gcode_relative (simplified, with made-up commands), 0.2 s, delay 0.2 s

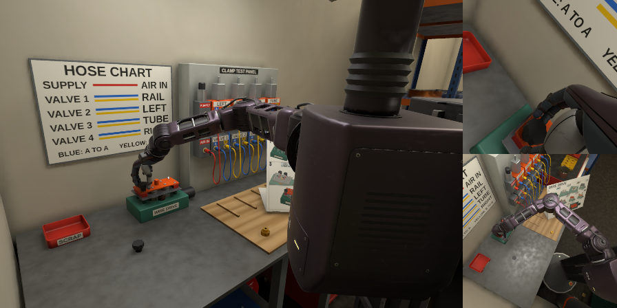R 528 -464 125, -1 1 -100, 86 -50 -1, 37, tips 13 14 104, 20 64 105, 6 64 105, -8 34 54, -18 33 47. Base. Camera 203 325 497, 4 -95 -30, -100 -5 4

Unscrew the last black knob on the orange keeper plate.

G91 G1 X0.5 Y0.4 Z-0.2 A0.0 B-0.1 C-21.1 S37.4
M100 (little) 1.0 -1.2 1.5
